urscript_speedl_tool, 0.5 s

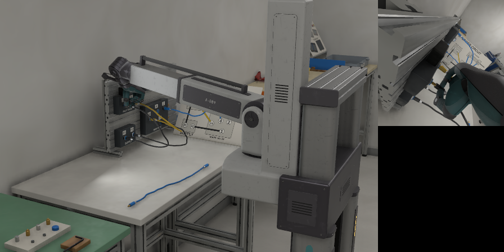R -248 585 2374, -4 100 2, 51 0 86, 0, tips 19 38 104, 20 57 104, 7 33 70, -8 29 64, -17 31 57. Base. Camera 809, 0 27 96, 100 0 0

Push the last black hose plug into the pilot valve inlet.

speedl(in_tool([0.005, -0.001, 0.000, 0.00, 0.00, 0.00]), a=5)
rq_move(254)
set_thumb([0.000, 0.000, 0.000])
set_index([0.000, 0.000, 0.000])
set_middle([0.000, 0.000, 0.000])
set_ring([0.000, 0.000, 0.000])
set_little([0.000, 0.000, 0.000])
set_base([0.000, 0.000, 0.000])
